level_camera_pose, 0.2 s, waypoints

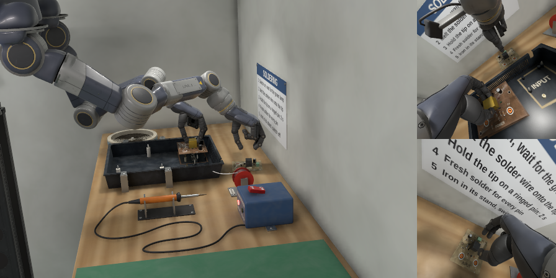R 99 513 1535, 3 100 0, 100 -3 -4, 31, tips 15 24 124, 24 70 125, 6 70 125, -10 40 66, -21 39 60. L -80 515 1634, 0 100 0, -99 0 -14, 21, tips 15 -28 125, 24 -64 126, 6 -64 125, -10 -43 56, -22 -42 51. Base. Camera 584, -2 30 95, 100 5 0
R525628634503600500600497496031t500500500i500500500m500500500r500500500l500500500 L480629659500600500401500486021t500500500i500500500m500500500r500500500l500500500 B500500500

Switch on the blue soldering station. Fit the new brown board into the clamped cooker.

R524632633503600500600497496031 L480629659501600500401501485006t502482495i498510497m499506497r500501500
